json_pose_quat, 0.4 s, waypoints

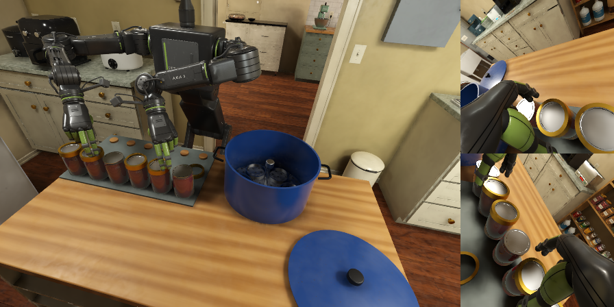R 531 -126 139, -1 0 -100, 72 69 0, 89, tips 15 -5 125, 24 99 126, 6 99 126, -10 41 60, -22 40 55. L 508 122 139, 0 2 -100, -72 -69 -1, 89, tips 15 6 125, 24 -99 125, 6 -99 125, -10 -41 61, -22 -40 55. Base. Camera 995 482 596, -77 -21 -60, -30 95 5
{"right": {"position": [0.531, -0.126, 0.139], "rotation": [0.004, -0.392, -0.920, 0.000], "gripper": 0.089, "thumb": [0.015, -0.005, 0.125], "index": [0.024, 0.099, 0.126], "middle": [0.006, 0.099, 0.126], "ring": [-0.010, 0.041, 0.060], "little": [-0.022, 0.040, 0.055]}, "left": {"position": [0.508, 0.122, 0.139], "rotation": [0.008, -0.920, 0.391, 0.002], "gripper": 0.089, "thumb": [0.015, 0.006, 0.125], "index": [0.024, -0.099, 0.125], "middle": [0.006, -0.099, 0.125], "ring": [-0.010, -0.041, 0.061], "little": [-0.022, -0.040, 0.055]}, "base": [0.000, 0.000, 0.000]}

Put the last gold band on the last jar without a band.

{"right": {"position": [0.444, -0.069, 0.135], "rotation": [0.003, -0.398, -0.918, 0.002], "index": [0.024, 0.098, 0.125], "middle": [0.006, 0.099, 0.125], "ring": [-0.010, 0.040, 0.065], "little": [-0.021, 0.039, 0.059]}, "left": {"position": [0.421, 0.180, 0.133], "rotation": [0.007, -0.918, 0.396, 0.003], "thumb": [0.015, 0.006, 0.124], "index": [0.024, -0.098, 0.126], "ring": [-0.010, -0.040, 0.065], "little": [-0.021, -0.039, 0.059]}}
